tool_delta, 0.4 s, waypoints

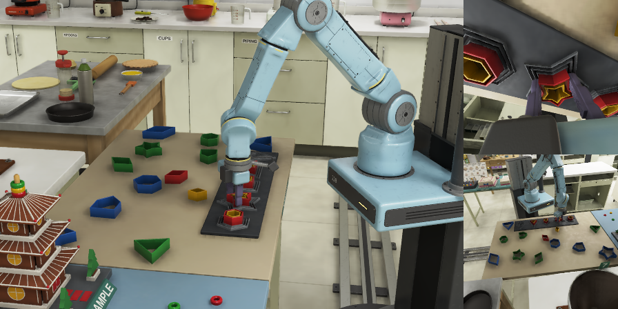R 18 693 1491, 0 100 0, -44 0 90, 39. Base. Camera 1527, 0 36 93, 100 0 0

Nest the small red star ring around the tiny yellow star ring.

R501499496500500500515 B500500500
